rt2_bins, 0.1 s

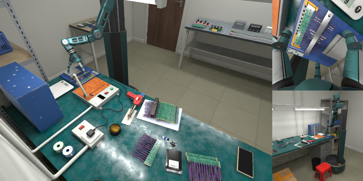R 225 -362 840, 0 0 -100, -73 -68 0, 148, tips 0 -85 152, 73 42 153, -73 42 153. Base. Camera 1396 -67 1560, -74 14 -66, 19 98 0

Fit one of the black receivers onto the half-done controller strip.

0 128 128 133 128 128 128 0 128 128 128 128 128 128 128 128 128 128 128 128
